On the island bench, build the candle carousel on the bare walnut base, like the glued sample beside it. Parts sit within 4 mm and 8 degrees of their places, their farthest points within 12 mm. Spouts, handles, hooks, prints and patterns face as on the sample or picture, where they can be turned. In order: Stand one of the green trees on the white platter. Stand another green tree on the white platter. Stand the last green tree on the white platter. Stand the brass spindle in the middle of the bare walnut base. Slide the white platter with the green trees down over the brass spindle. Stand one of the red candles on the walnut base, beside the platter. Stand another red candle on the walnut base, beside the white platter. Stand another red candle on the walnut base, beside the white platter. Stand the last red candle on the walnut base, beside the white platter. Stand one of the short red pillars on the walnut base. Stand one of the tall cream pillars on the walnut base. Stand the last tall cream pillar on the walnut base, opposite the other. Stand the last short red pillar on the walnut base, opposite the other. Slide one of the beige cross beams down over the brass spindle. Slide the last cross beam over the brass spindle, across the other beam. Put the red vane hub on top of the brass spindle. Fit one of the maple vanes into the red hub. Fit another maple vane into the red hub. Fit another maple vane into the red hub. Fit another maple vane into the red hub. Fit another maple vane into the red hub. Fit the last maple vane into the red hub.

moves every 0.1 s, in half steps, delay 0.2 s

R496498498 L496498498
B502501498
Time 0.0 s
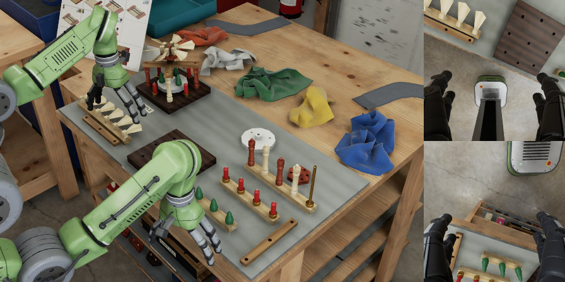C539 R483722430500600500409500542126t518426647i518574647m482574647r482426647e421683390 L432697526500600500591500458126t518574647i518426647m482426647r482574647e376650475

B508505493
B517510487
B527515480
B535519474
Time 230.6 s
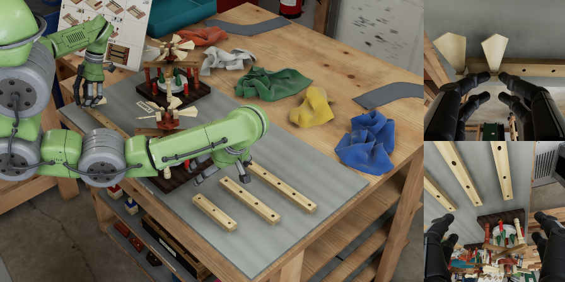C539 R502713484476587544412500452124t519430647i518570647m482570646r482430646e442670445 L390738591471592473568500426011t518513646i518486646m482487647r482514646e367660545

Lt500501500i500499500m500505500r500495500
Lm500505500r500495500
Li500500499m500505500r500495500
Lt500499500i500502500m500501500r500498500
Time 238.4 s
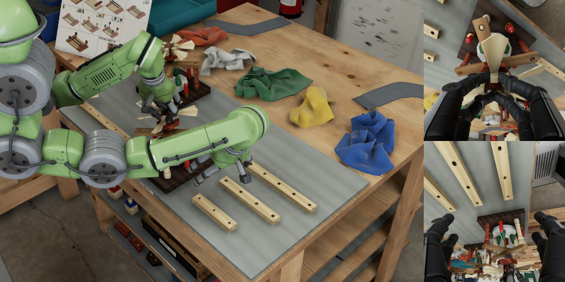C539 R502713484476587544412500452124t519430647i518570647m482570646r482430646e442670445 L466701527509595531405499530005t518510645i518489646m482496646r482505646e389672511

Lt500480489i500531482m500531480r500469480
L497498501501500498500t500491496i500514494m500514493r500486493
L496498500t500501500i500500501m500500501r500500501
Lt500501500i500499500m500499500r500501500
L495494498t500501500i500498500m500499500r500501500
L495490498t500501499i500498499m500499499r500501499
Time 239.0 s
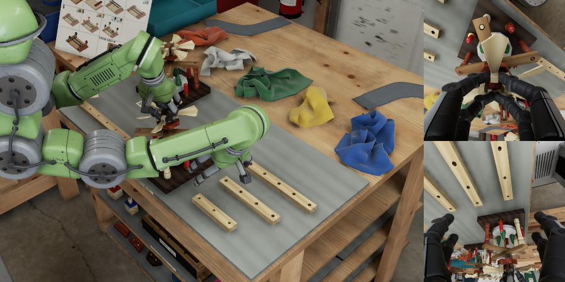C539 R502713484476587544412500452124t519430647i518570647m482570646r482430646e442670445 L466701527509594532405499530007t518511646i518488646m482495646r482506646e389673511

L497482497t500504499i500496499m500496499r500504499
L496474498t500506501i500495500m500491500r500508500
L493464510501506498500t500504501i500496500m500491500r500508500
L487462525500516500500t500501501i500499500
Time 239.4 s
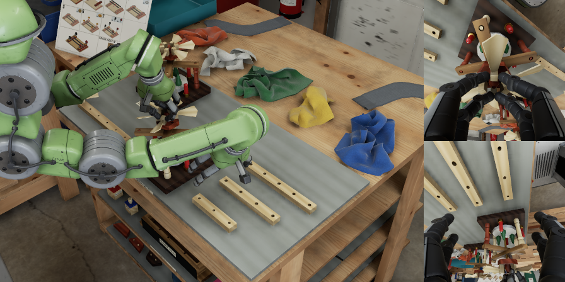C539 R502713484476587544412500452124t519430647i518570647m482570646r482430646e442670445 L465699527509594532405499530012t518514645i518485646m482493646r482508646e389672510

L475470548500532500500i500501500r500503500
L460484566500548500500r500502500
L446498577501566498500m500499500
L439508580501580498500
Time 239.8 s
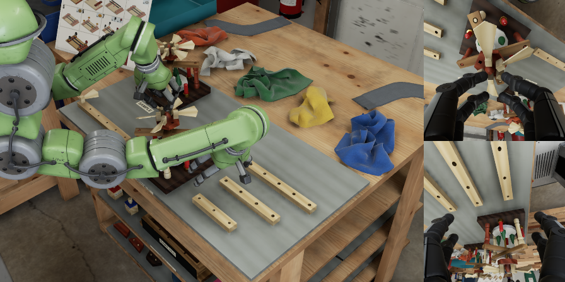C539 R502713484476587544412500452124t519430647i518570647m482570646r482430646e442670445 L462692533515594530411500545018t518517646i518482646m482484646r482516646e383671514

L436514577503586499500
L436518577503588499500
L435522574502588501500
L434522571500586500500
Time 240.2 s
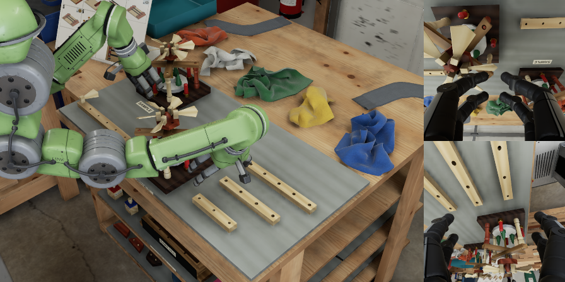C539 R502713484476587544412500452124t519430647i518570647m482570646r482430646e442670445 L452694547528594519443500582018t518517646i518483646m482483646r482517646e371676519

L433524569501586498500
L431526568501588498500
L430528565501588498500
L428528564501588498500
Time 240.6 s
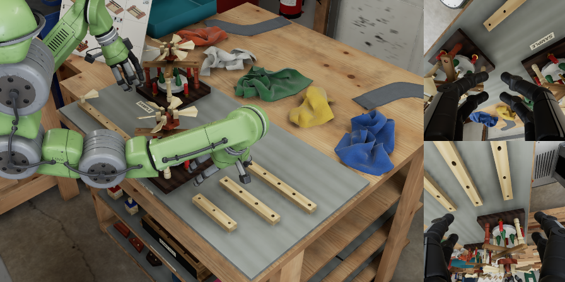C539 R502713484476587544412500452124t519430647i518570647m482570646r482430646e442670445 L439699561535594499501500600018t518517646i518483646m482483646r482517646e361677524

L429530563501588498500
L430530561502588501500
L429532558502588501500
L429534556500588500500
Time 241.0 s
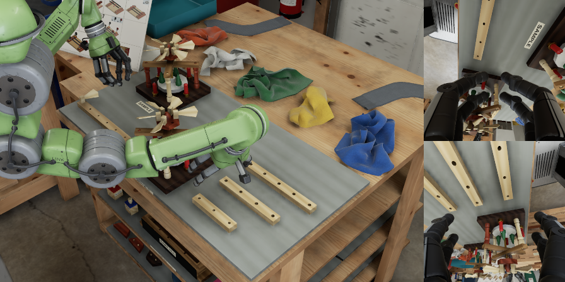C539 R502713484476587544412500452124t519430647i518570647m482570646r482430646e442670445 L424705574530593478560500580018t518517646i518483646m482483646r482517646e360670531

L428536554500588500500
Re502502501 L427536551500588500500e517462551
Re502504501 L425540546500588500500e515482546
L426542544500590500500e512496538
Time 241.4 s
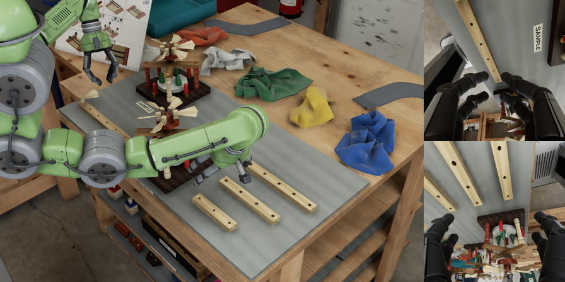C539 R502713484476587544412500452124t519430647i518570647m482570646r482430646e442671445 L407713587509593463597500523018t518517646i518483646m482483646r482517646e364657545

L428544538500590500500e510502526
L434544532500586500500e507514514
L439546524501576503500e501520503
L448546519501562503500
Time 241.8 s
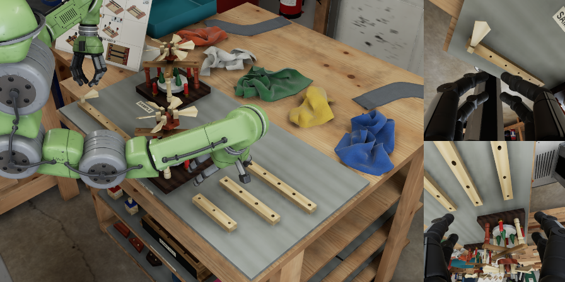C539 R502713484476587544412500452124t519430647i518570647m482570646r482430646e442671445 L394720596488592463595499468018t518517646i518483646m482483646r482517646e365656550

Re500492500 L464544513502542501500
L476544505500526500500
L487538501500512500500
L494532499
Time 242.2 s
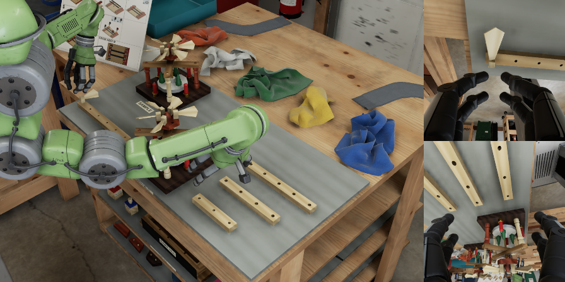C539 R502713484476587544412500452124t519430647i518570647m482570646r482430646e442670445 L382731600472592472570500429018t518517646i518483646m482483646r482517646e365661550

L498522499503500499500
L501514498
L499506497
hold
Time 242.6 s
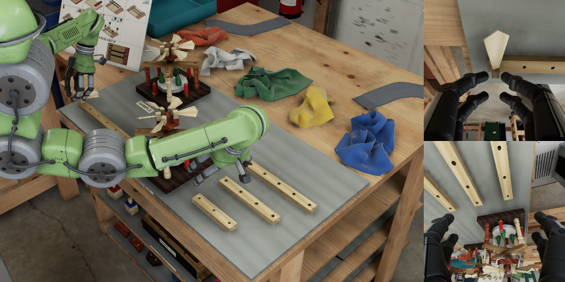C539 R502713484476587544412500452124t519430647i518570647m482570646r482430646e442670445 L381737601471592473568500426018t518517646i518483646m482483646r482517646e365663550

hold
hold
hold
hold
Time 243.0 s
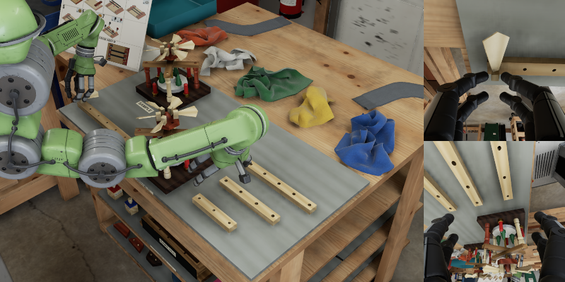C539 R502713484476587544412500452124t519430647i518570647m482570646r482430646e442670445 L381738601471592474568500426018t518517646i518483646m482483646r482517646e365664550

L501500498
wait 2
L499498497
hold
Lt500498500i500501500m500502500r500498500
L498500499t500496500i500504500m500504500r500496500
Lt500496500m500504500r500496500
L500500500500502500500t500496500m500505500r500496500
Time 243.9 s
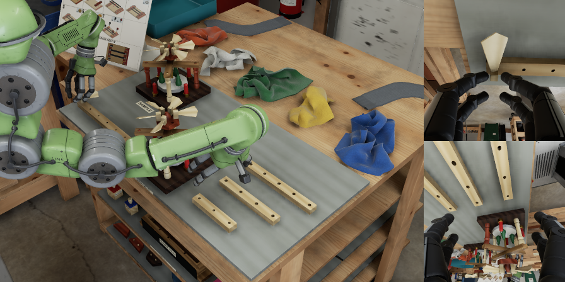C539 R502713484476587544412500452124t519430647i518570647m482570646r482430646e442670445 L382738600471592474568500426017t518517646i518483646m482483646r482517646e365664549

Lt500496500i500504500m500505500r500496500
Lt500496500r500496500
Lt500501500i500499500m500505500r500495500
Lm500505500r500495500
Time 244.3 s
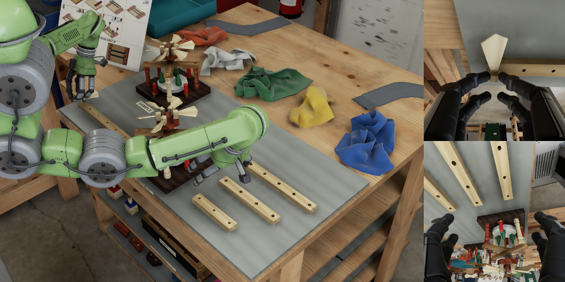C539 R502713484476587544412500452124t519430647i518570647m482570646r482430646e442670445 L382738601471592474567500426010t518512647i518486646m482488646r482512646e365664550

Lm500505500r500495500
Lt500499500i500501500m500501500r500499500
Lt500489496i500515494m500513493r500487493
Lt500479490i500529485m500527483r500473483
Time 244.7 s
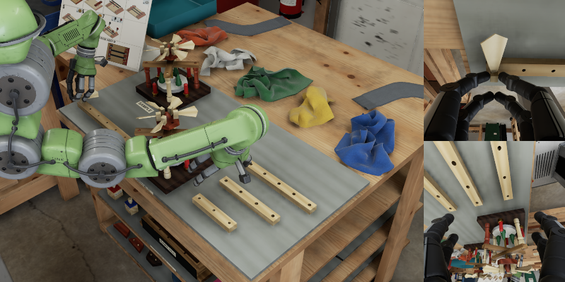C539 R502713484476587544412500452124t519430647i518570647m482570646r482430646e442670445 L382738601471592474567500426011t518513647i518485646m482493647r482507647e365664550

Lt500497499i500503499m500505498r500496498
L498492499t500489495i500517493m500518492r500483492
L498486499t500479489i500529484m500530482r500471482
L496480498t500475485i500535478m500535475r500465476
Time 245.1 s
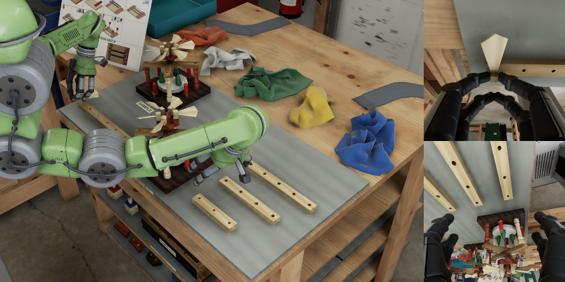C539 R502713484476587544412500452124t519430647i518570647m482570646r482430646e442670445 L382737601471592474567500426007t518511646i518487646m482495646r482506646e365664550

L499476497500498500500t500475485m500535475r500465476
L501468498500494500500i500535478
L505460498500488500500t500476486
L513450495500474500500
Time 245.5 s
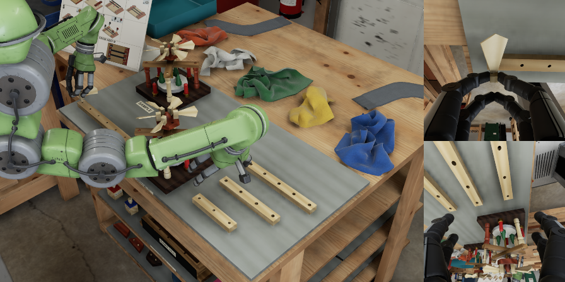C539 R502713484476587544412500452124t519430647i518570647m482570646r482430646e442670445 L382733600472592474568500427005t518509645i518488646m482496646r482505645e365661549

L523444493500462500500
L534444487498446499500
L542444479498434499500
L549446473500422500500
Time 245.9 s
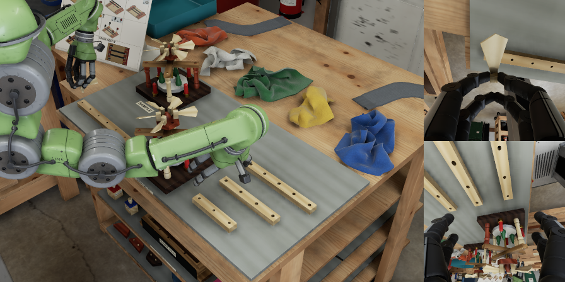C539 R502713484476587544412500452124t519430647i518570647m482570646r482430646e442670445 L386723599478592469582500442005t518509646i518488646m482496646r482505645e365657550

L552450471500416500500
L554456467501414498500
L556458463499412497500
L557462460499412497500
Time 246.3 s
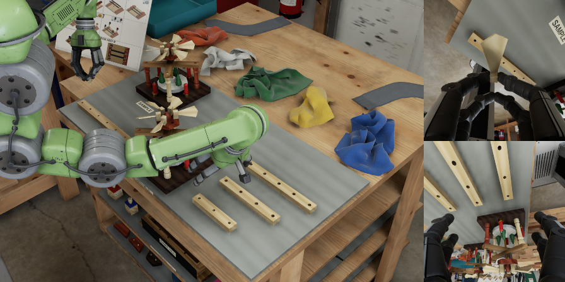C539 R502713484476587544412500452124t519430647i518570647m482570646r482430646e442670445 L399712593501593462600500503005t518509646i518488646m482496646r482505645e363656548

L556464457498412499500
Re502498501 L555468454500414500500e486554452
L556468452500414500500
L558470453500412500500e487544450
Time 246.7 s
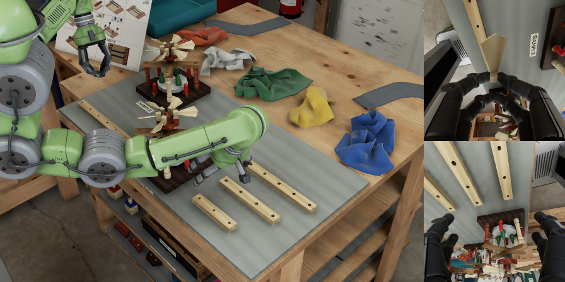C539 R502713484476587544412500452124t519430647i518570647m482570646r482430646e442670445 L410705586521593469584499555005t518509646i518488646m482496646r482505645e361663541

L559468451498410499500
L559470450498410499500
L557472449500410500500
L557474449500412500500
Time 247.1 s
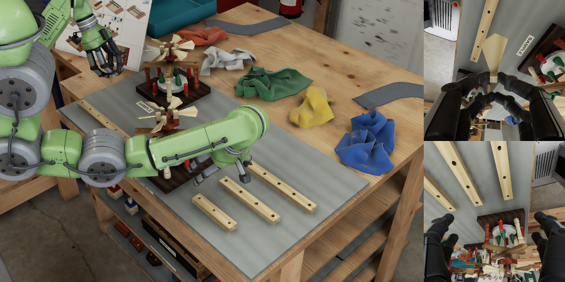C539 R502713484476587544412500452124t519430647i518570647m482570646r482430646e442670445 L423699577535593488536499593005t518509646i518488646m482496646r482505645e358673530

L558476447498412499500
L557476444498412499500
L557476444498412499500
L558478443500412500500
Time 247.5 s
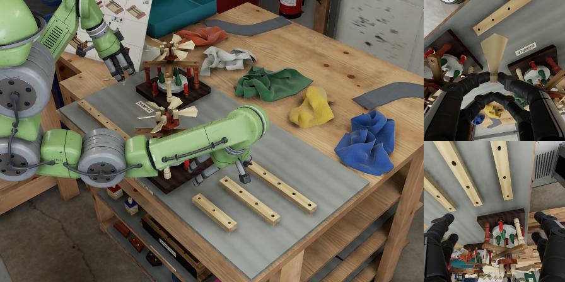C539 R502713484476587544412500452124t519430647i518570647m482570646r482430646e442670445 L435694567535593511474498597005t518509646i518488646m482496646r482505645e361680524

L558482443500412500500e563472482
L557482440501412498500
L554484441499412497500
L553486438498412499500
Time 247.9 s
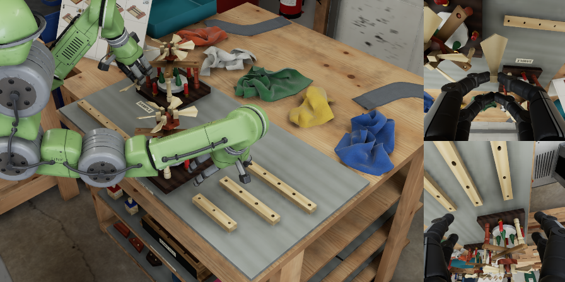C539 R502713484476587543412500452124t519430647i518570647m482570646r482430646e442670445 L448690555521593529422498563005t518509646i518488646m482496646r482505645e372677521

L553488440498412499500
L548492440500414500500
L543496442498414499500
L537500446498420499500
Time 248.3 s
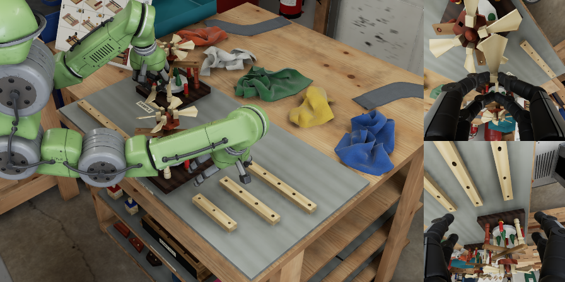C539 R502713484476587544412500452124t519430647i518570647m482570646r482430646e442670445 L459688543500593536400498504005t518509646i518488646m482496646r482505645e387665516

L530506452498426499500
L521516457498440499500
L513524466499452497500
L505530478499468497500
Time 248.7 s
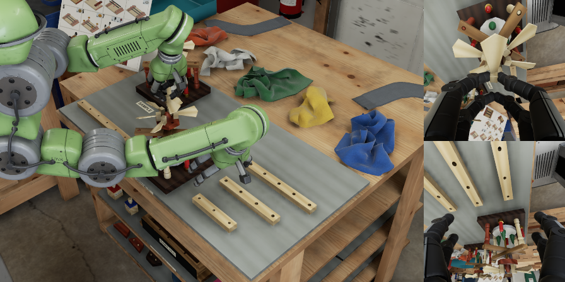C539 R503713484476587544412500452124t519430647i518570647m482570646r482430646e442670445 L467689530479593529415497447005t518509646i518488646m482496646r482505645e404644512

L499530488498480499500
L495524496
L496518500
L497510501
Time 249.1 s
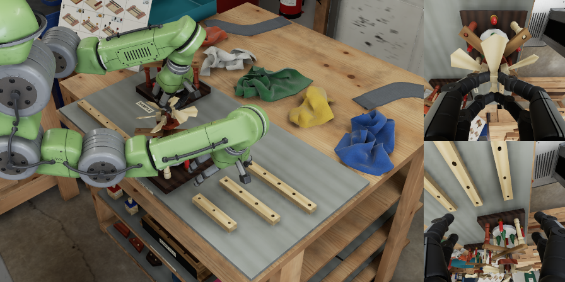C539 R502713484476587544412500452124t519430647i518570647m482570646r482430646e441670445 L468695527474593525426497433005t518509646i518488646m482496646r482505645e407646512

hold
L497500501501500498500
hold
hold
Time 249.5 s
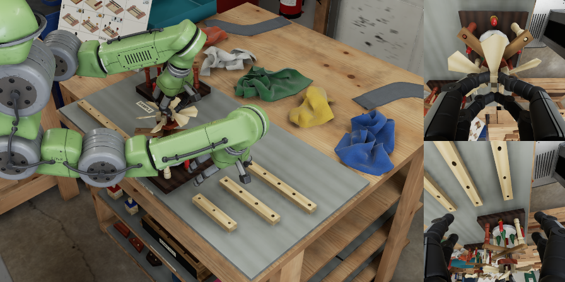C539 R502713484476587544412500452124t519430647i518570647m482570646r482430646e442669445 L468696527474593525425497433005t518509646i518488646m482496646r482505645e407647512

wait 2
L496498500
hold
L496498500
L496496500
hold
L496498500
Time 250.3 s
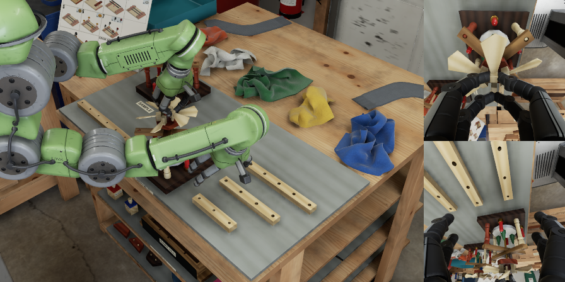C539 R502713484476587544412500452124t519430647i518570647m482570646r482430646e442670445 L468697527475593525425498433005t518509646i518488646m482496646r482505645e407648512

L496500500
L493502501497500497500
Re502502501 L493504501e492504503
L493506501e495502502
L496508498e500504500
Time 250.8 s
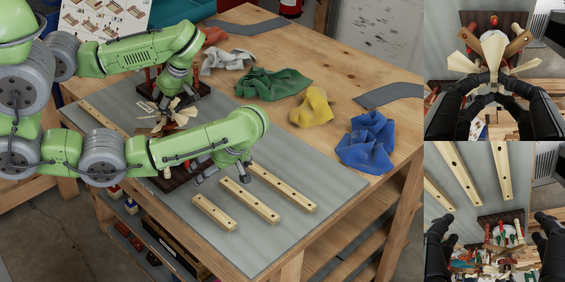C539 R502713484476587544412500452124t519430647i518570647m482570646r482430646e442670445 L468697527476594524425498433005t518509646i518488646m482496646r482505645e406648513

L496508498e500508500
L498508499e500506500
L497508501e500506500
L496510500e500508500
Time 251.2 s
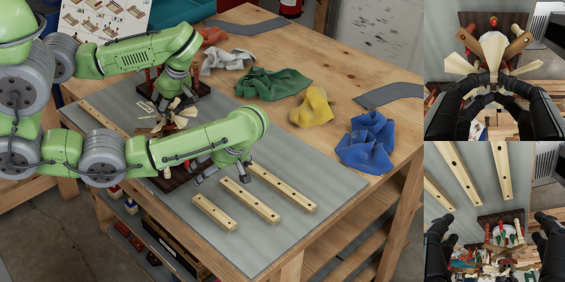C539 R502713484476587544412500452124t519430647i518570647m482570646r482430646e442670445 L468699527476594524425498433005t518509646i518488646m482496646r482505645e405649512

L496510500
L496512500
L496514500
L494514499500500500500
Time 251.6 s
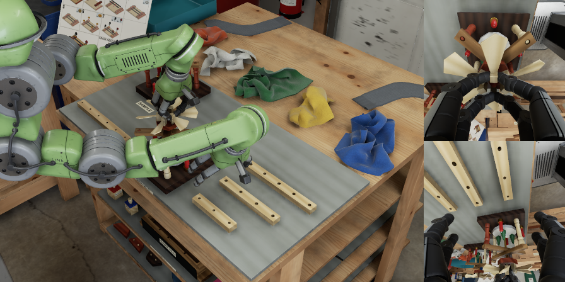C539 R502713484476587544412500452124t519430647i518570647m482570646r482430646e442670445 L468700527476594524425498433005t518509645i518488646m482496646r482505645e405650512

L493516501
hold
L495508502
L495500502
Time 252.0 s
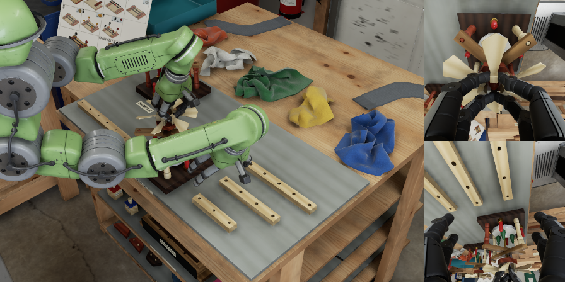C539 R502713484476587544412500452124t519430647i518570647m482570646r482430646e442670445 L468701527477594524425499433005t518509645i518488645m482496646r482505645e405651512

L493496501
L493494501
hold
hold
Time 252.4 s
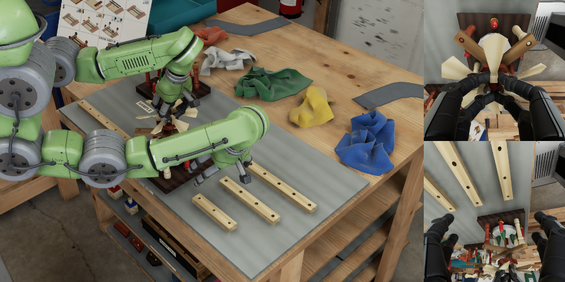C539 R502713484476587544412500452124t519430647i518570647m482570646r482430646e442670445 L468702527476594524425498433005t518510646i518488645m482496646r482505645e405651512

hold
L496498498501498498500
L494498499502498496500
hold
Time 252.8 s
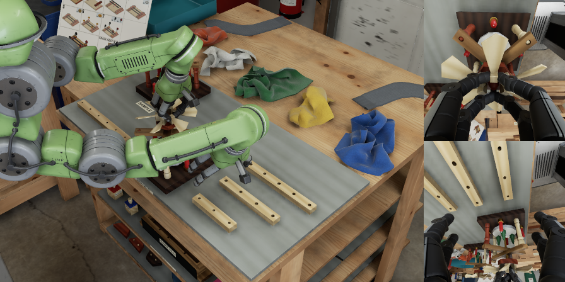C539 R502713484476587544412500452124t519430647i518570647m482570646r482430646e442670445 L467701527476594524425498433005t518510646i518488645m482496646r482505645e405651512

hold
hold
L496498500501500498500t500488494i500519491m500519490r500481490
Lt499500500i500501500m500501500r500499500
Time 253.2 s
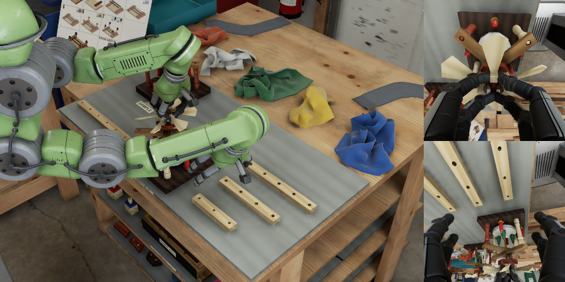C539 R502713484476587544412500452124t519430647i518570647m482570646r482430646e442670445 L467701527478594524426500433005t518509646i518488645m482496646r482505645e404652512

Lt500501500i500499500m500499500r500501500
Lt500501500i500499500m500499500r500501500
Lt500501499i500499499m500499499r500501499
Lt500502499i500498499m500498499r500502499
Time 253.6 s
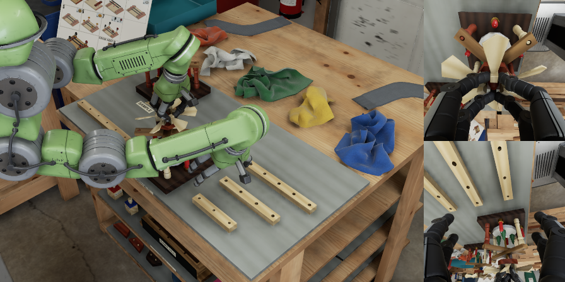C539 R502713484476587544412500452124t519430647i518570647m482570646r482430646e442670445 L467701527478594525426501433009t518511646i518487646m482494647r482507646e404652512

Lt500503500i500497500
Lt500502500r500502500
Lt500501500m500499500
hold
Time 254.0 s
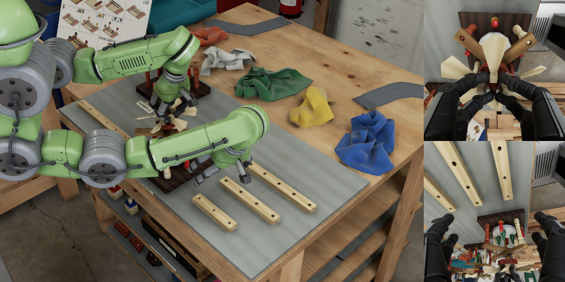C539 R502713484476587544412500452124t519430647i518570647m482570646r482430646e442670445 L467701527478594525426501433013t518514645i518484645m482492646r482509645e404652512

L498496499
L499492497
L499484497t500499500
L499478497i500501500
L503472503500506500500m500496500r500504500
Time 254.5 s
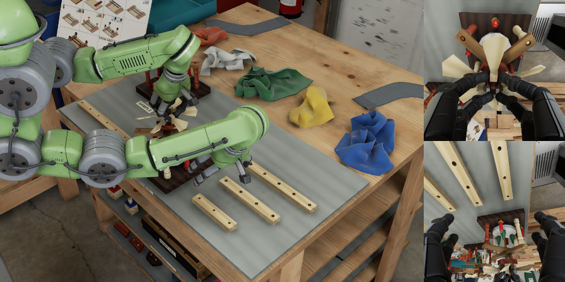C539 R502713484476587544412500452124t519430647i518570647m482570646r482430646e442670445 L467700527478594525426501433015t518514645i518483646m482492646r482510646e404652512

L511470516500516500500t501501501i500502501m500494501r500505501
L518470534500532500500m500494501
L521476553501554503500t500502501i500501501
L512482571504572502500
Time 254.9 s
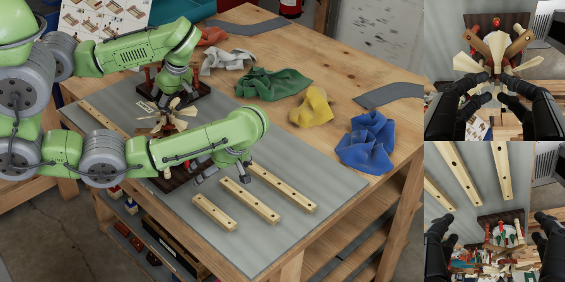C539 R502713484476587544412500452124t519430647i518570647m482570646r482430646e442670445 L470695529480594526421501439013t518514646i518484646m482488646r482513646e405648512

L499488582506584501500r500501500e460526522
L481496588506590501500m500499500e434536526
L465500585507592499500e417542525
L449506580507592499500
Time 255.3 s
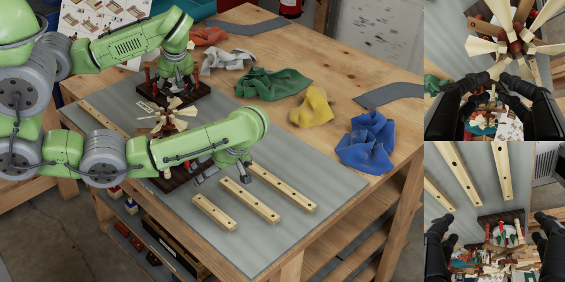C539 R503713484476587544412500452124t519430647i518570647m482570646r482430646e442670445 L472692544495593535401500487014t518515646i518485647m482485646r482515646e401650516

L439510574507592499500
L432516566505592498500
L426522559506590496500
L420528552506590496500
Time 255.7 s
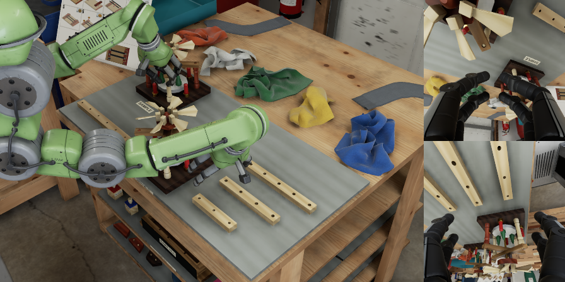C539 R502713484476587544412500452124t519430647i518570647m482570646r482430646e442670445 L461693562524592532419501558014t518515646i518485647m482485647r482515646e376662521

L417534544504592495500
L419538536502592496500
L424540530502592496500
L431544522502594495500
